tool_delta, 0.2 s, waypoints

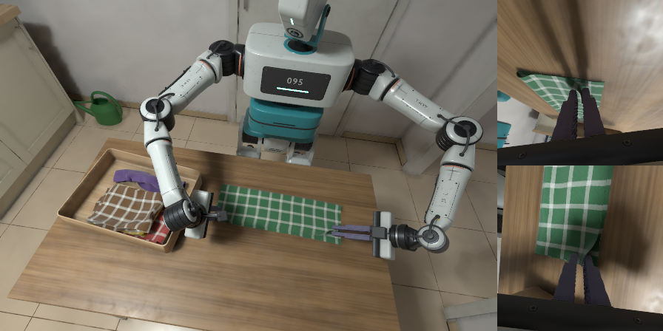R -63 778 376, 25 85 46, -14 50 -85, 12. L 336 776 318, -69 65 33, -17 30 -94, 9. Base. Camera 800, 5 80 59, 100 -6 0

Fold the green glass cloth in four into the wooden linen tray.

R500500500500500500500 L500500500500500500502 B500500500
